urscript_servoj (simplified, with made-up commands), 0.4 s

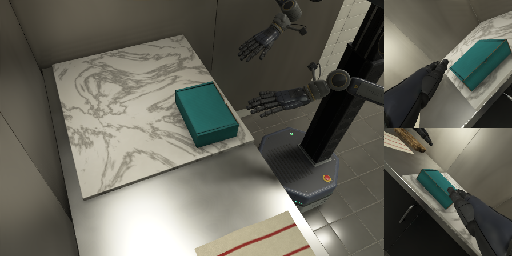R joints 67 73 -113 143 10 -69 74, 380 -126 119, 30 8 -95, 92 26 31, 29, tips 56 104 75, 27 144 97, 5 153 102, -18 145 97, -40 123 85. L joints 67 78 -93 119 41 -49 48, 509 176 149, 31 -10 -95, -90 29 -32, 29, tips 55 -104 75, 27 -143 97, 4 -153 102, -18 -145 97, -40 -123 85. Torso joints 650. Base. Camera 1084 751 986, -27 -57 -77, -92 40 2
right: servoj([1.1709, 1.2809, -1.9717, 2.4884, 0.1734, -1.1967, 1.2869])
right: rq_move(177)
right: set_thumb([0.056, 0.104, 0.075])
right: set_index([0.027, 0.144, 0.097])
right: set_middle([0.005, 0.153, 0.102])
right: set_ring([-0.018, 0.145, 0.097])
right: set_little([-0.040, 0.123, 0.085])
left: servoj([1.1769, 1.3697, -1.6276, 2.0731, 0.7087, -0.8504, 0.8322])
left: rq_move(177)
left: set_thumb([0.055, -0.104, 0.075])
left: set_index([0.027, -0.143, 0.097])
left: set_middle([0.004, -0.153, 0.102])
left: set_ring([-0.018, -0.145, 0.097])
left: set_little([-0.040, -0.123, 0.085])
set_torso([0.650])
set_base([0.000, 0.000, 0.0000])

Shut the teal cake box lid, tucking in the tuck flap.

right: servoj([1.2033, 1.3079, -1.9760, 2.5018, 0.1848, -1.1701, 1.2888])
right: set_thumb([0.056, 0.104, 0.074])
right: set_middle([0.004, 0.153, 0.102])
right: set_little([-0.040, 0.123, 0.086])
left: servoj([1.2365, 1.3947, -1.6248, 2.1111, 0.7592, -0.8406, 0.8037])
left: rq_move(176)
left: set_thumb([0.056, -0.104, 0.075])
left: set_middle([0.004, -0.152, 0.102])
set_base([0.000, 0.000, -0.0001])
